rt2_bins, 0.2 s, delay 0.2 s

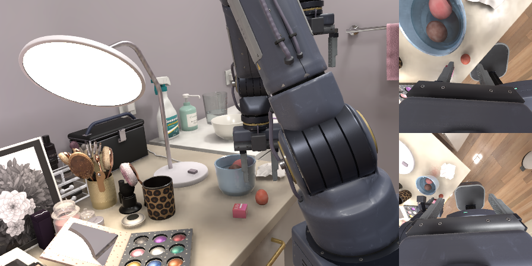R 443 37 305, 0 0 -100, 0 -100 0, 110. L 332 219 73, 0 0 -100, -26 -97 0, 56. Camera -369 434 396, 96 -11 -27, -14 -98 -11

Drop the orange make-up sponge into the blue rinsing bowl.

0 128 128 128 128 128 128 0 128 128 114 129 127 128 168
